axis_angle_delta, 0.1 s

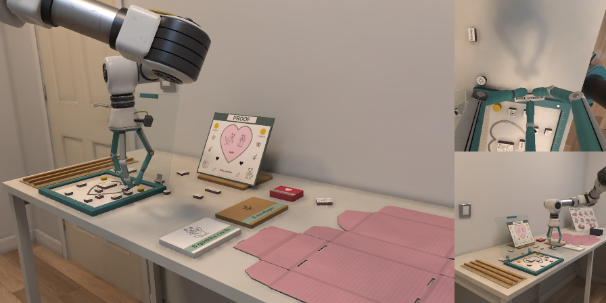R 270 -415 67, 0 -1 -100, -36 93 -1, 14, tips 0 -13 199, 10 5 198, -14 8 199. Base. Camera -802 -563 394, 97 -10 -23, -11 -99 -4

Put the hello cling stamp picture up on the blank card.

position: 2.7 5.1 0.0; rotation: 0.01 0.01 1.00 26.1; gripper: 0.0; thumb: 0.0 0.2 -0.1; index: -0.4 0.2 -0.1; middle: 0.8 -0.6 -0.3
base: 0.0 0.0 0.0
